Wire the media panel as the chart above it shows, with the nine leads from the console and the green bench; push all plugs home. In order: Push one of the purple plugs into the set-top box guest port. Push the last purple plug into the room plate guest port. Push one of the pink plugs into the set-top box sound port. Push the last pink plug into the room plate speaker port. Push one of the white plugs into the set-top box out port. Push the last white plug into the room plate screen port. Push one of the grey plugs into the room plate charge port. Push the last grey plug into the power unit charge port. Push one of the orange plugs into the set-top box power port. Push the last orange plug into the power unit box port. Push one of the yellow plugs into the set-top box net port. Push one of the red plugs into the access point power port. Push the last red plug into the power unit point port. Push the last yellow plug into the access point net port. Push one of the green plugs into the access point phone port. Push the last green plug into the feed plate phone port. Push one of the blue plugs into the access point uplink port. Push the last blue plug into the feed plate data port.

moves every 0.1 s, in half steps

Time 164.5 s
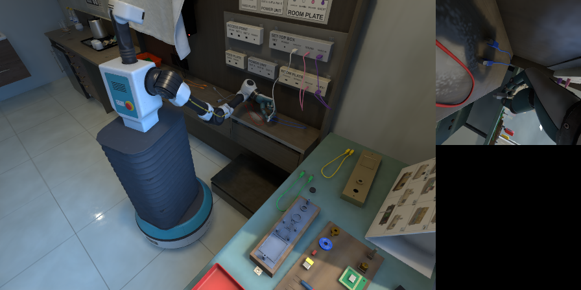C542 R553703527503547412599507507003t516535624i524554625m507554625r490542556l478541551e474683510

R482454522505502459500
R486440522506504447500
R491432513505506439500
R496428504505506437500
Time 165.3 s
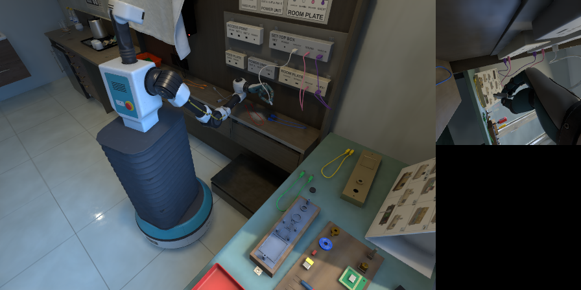C542 R553676531537537415572430501003t516535624i524553625m508554625r490542556l478541551e470686508

R496430504505492437500
R493434509505488437500
R490440515505484439500
R486450520505480441500
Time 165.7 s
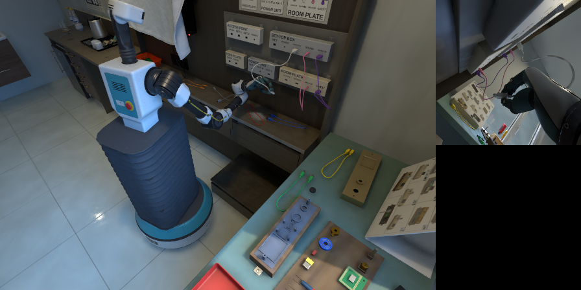C542 R552663534558519421535406503003t516535624i524553625m508554625r490542556l478541551e472686505

R481458528506472443500
R476466537508466447500
R469478548511462452500
R464492556511456456500
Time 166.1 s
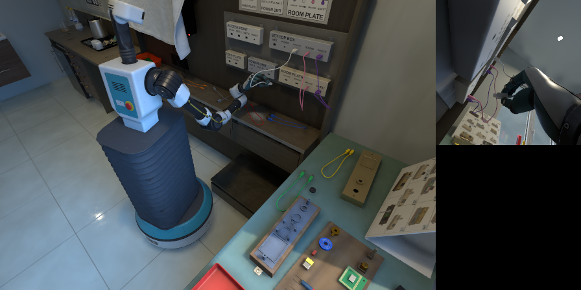C542 R548657543579499438499400500003t516535624i524553625m508554625r490542556l478541551e470688504

R461506561512452464500
R461516561515450474500
R473518547516454482500
R496514521513466488500
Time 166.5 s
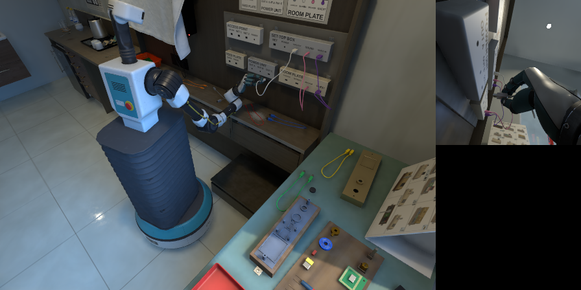C542 R543659554593489464484402488003t516535624i524553625m508554625r490542556l478541551e465690504

R525504487507480493500
R550494458
R564488442
R567486438
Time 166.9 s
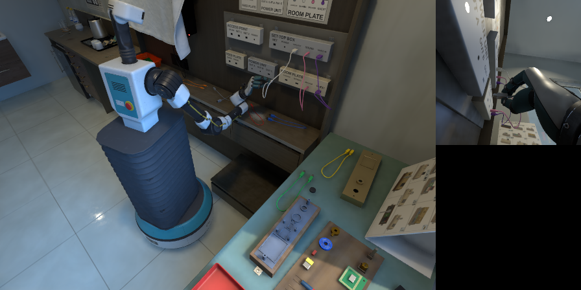C542 R552660549595488472482403484003t516535624i524553625m508554625r490542556l478541551e470689497

R566486440
R566488440
R566486440
R566486440
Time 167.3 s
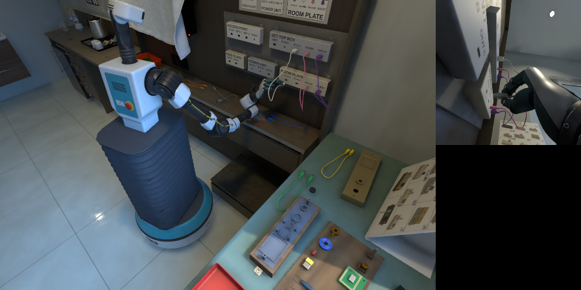C542 R568658535595488472482403484003t516535624i524553625m508554625r490542556l478541551e479685488

R560488445
R549490454
R533490468
R514492484
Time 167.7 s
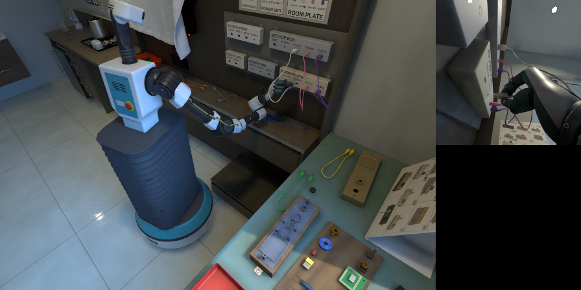C542 R578656527595488472482403484003t516535624i524553625m508554625r490542556l478541551e485681483

hold
hold
hold
hold
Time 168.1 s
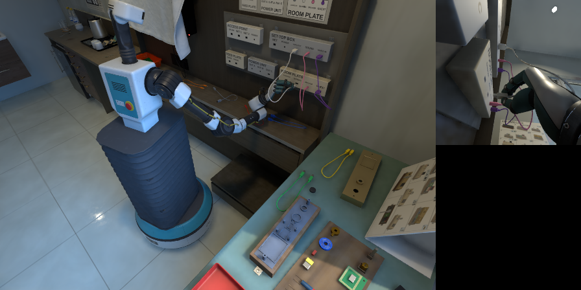C542 R578656527595488472483403484003t516535624i524553625m508554625r490542556l478541551e485681483

R500496504502500502500
R503496508506502501500
R505494509506502501500
R505496509504502502500
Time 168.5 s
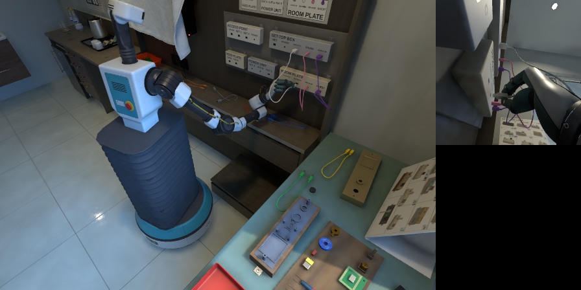C542 R579656528595490470483403481003t516535624i524553625m508554625r490542556l478541551e485681486

R505494506
R502496504
R500494502
R500496504
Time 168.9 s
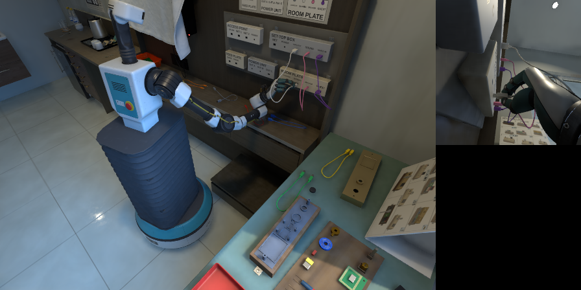C542 R580656529595490470484403480003t516535624i524553625m508554625r490542556l478541551e486680488

R500496504
R502496504
hold
hold
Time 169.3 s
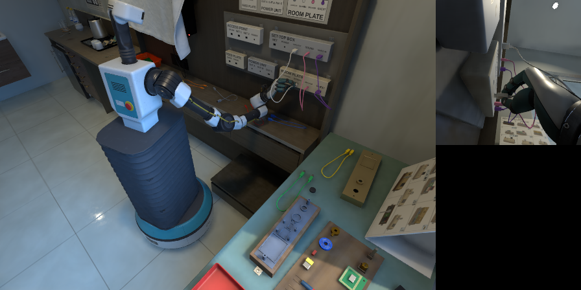C542 R580656529595490470484403480003t515535624i524553625m508554625r490542556l478541551e486680489

hold
hold
R500498504t504533484i496483492m497484491r500501500
R505500507t505537481i495481491m497481490
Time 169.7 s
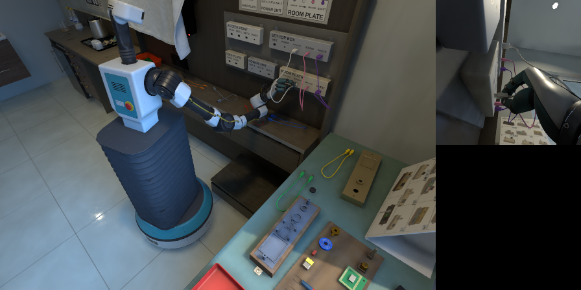C542 R580656529595490469483403480003t515536624i523553625m508554625r490542556l478541551e486680490

R507502511
R510504515t505537480m497481489
R512504515t505537480i493481491m498480489
R512504515500498502500
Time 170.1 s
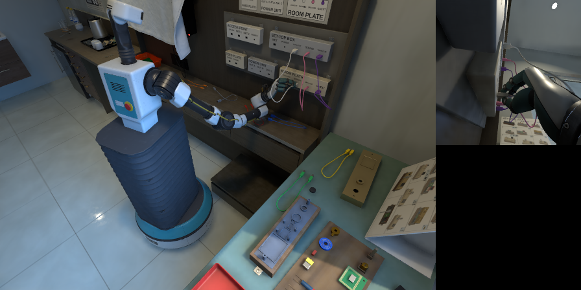C542 R581657530595490469483404480001t515538623i526553626m506554625r490543556l478541551e487679492

R510504513
hold
hold
hold
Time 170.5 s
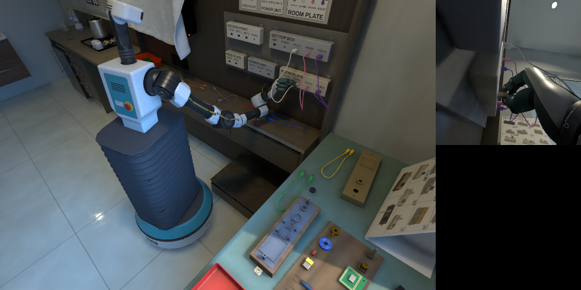C542 R582657531595490469483404479001t515538623i526554626m506554626r490543556l478541551e487678493

R500500504t505535482
R496496500500498500500t503525489i495487494m500488493r500499502l500499501
R496496500500500500500t501504498i497502499m501503498r500497504l501499503
R494496503t500489501i500512500m500513500r500498508l501498507
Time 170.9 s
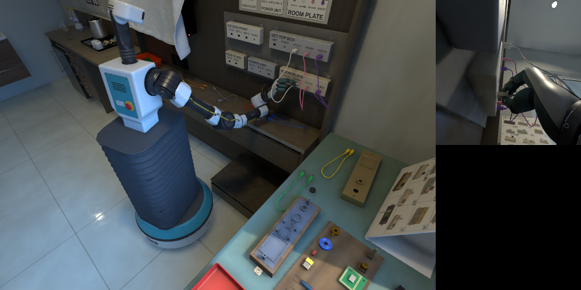C542 R582657531595490469483404479005t515537623i524557626m507557625r490541559l479540553e487679492

R483496508t500486501i501515500m500514500r500499507
R467496514t500485501i500513499m500513500
R450498524t500494500i499505499m500505500r500500502l500500502
R438498535t500499500i499500500m500501500
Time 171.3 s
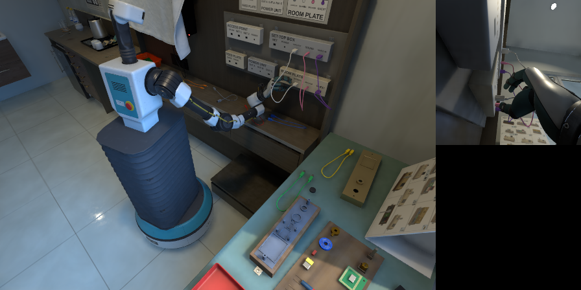C542 R575657535595490470483404479032t515523624i524570625m506571625r490540565l479539559e484681492

R427498549t500502500m500498500r500500501l500500501
R422498555
R420496557
R421492549500498496500
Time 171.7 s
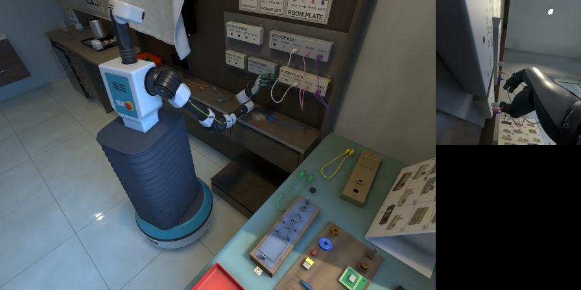C542 R561657545595490469484404479029t515525624i524569625m506569625r490540566l479539559e476686498

R431482516499490492500
R443474478494480487500
R457466437488468483500
R464462414482460484500
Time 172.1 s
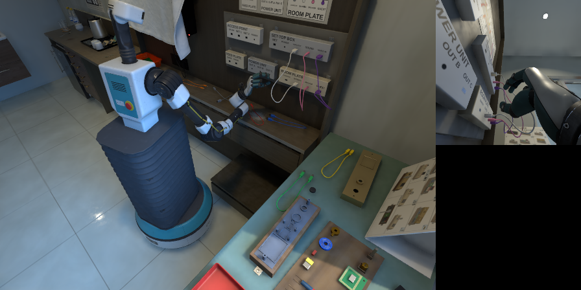C542 R549652540597481486478404481029t515525624i524569625m506569625r490540566l479539559e472690485

R464464414480460486500
R464470434483466490500
R476482465489480495500
hold
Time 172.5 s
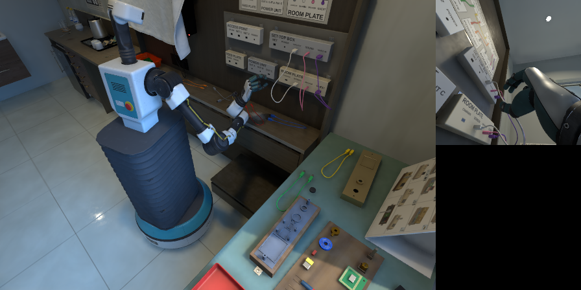C542 R543647529597476508477404487029t515525624i524569625m506569625r490540566l479539559e477681454

hold
hold
hold
hold
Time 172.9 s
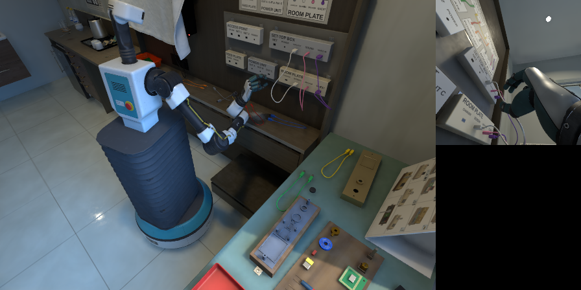C542 R543647530597475508477404487029t515525624i524569625m506569625r490540566l479539559e477681454

hold
R498496498
hold
hold
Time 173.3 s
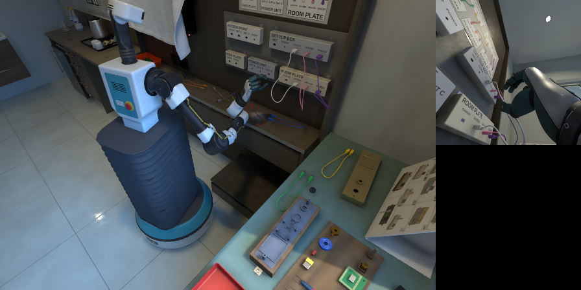C542 R543647529597475508477404487029t515525624i524569625m506569625r490540566l479539559e477681453

hold
Rt500499500i500502500m500499500
Rt499491502i498511502m499492496
Rt499478502i496524502m499479478
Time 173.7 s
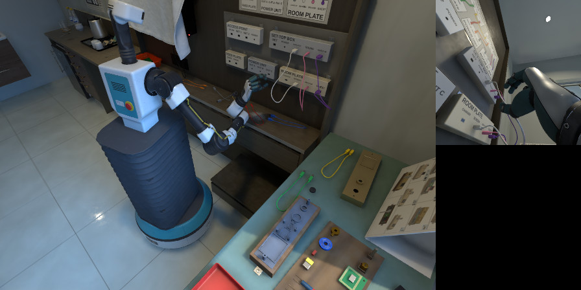C542 R543647529597475508477404487035t515520626i523576627m506563622r490540566l479539559e477681453

Rt500469499i493530498m499478462
Rt500472497i493524496m498487462
Rt501483497i494515496m500495474
Rm501498491
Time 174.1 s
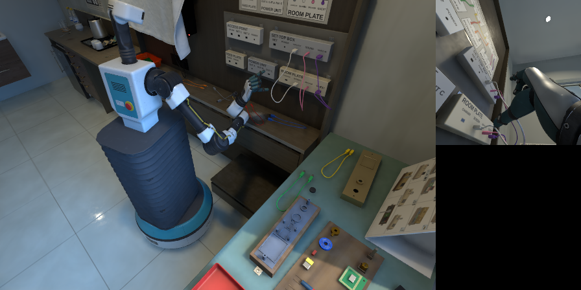C542 R543647529597475508477404487071t515489623i516605624m505544579r490540566l479539559e477681453

Rm501499494
hold
B501503502
B504512508
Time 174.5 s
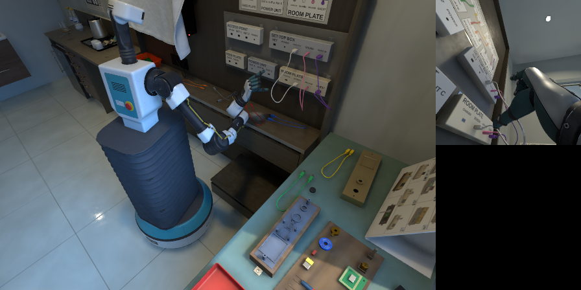C542 R543647530597475508477404486072t515488623i516606624m506543575r490540566l479539559e477681454

B508525515
B512538523
B515549529
B516555533
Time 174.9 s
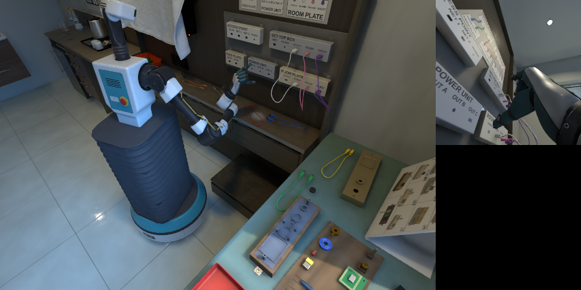C542 R526647556596475516477404485072t515488623i516606624m506543575r490540566l479539559e468681471

B517557535
B517557535
B515551531
B513544527
